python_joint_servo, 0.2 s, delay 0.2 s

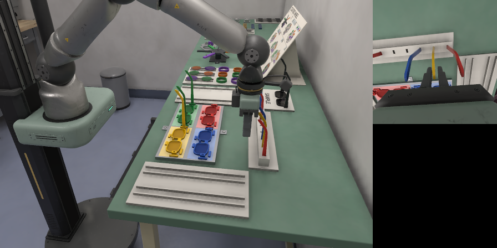R joints 13 44 6 77 -5 59 -6, 653 -100 86, 1 0 -100, 0 -100 0, 14. Torso joints 481. Camera 622 -803 522, -17 84 -51, 98 18 -3
arm.servo_j([0.229, 0.765, 0.109, 1.344, -0.088, 1.028, -0.104])
arm.gripper.move(0.014)
torso.move(0.481)

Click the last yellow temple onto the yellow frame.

arm.servo_j([0.231, 0.770, 0.110, 1.333, -0.091, 1.026, -0.113])
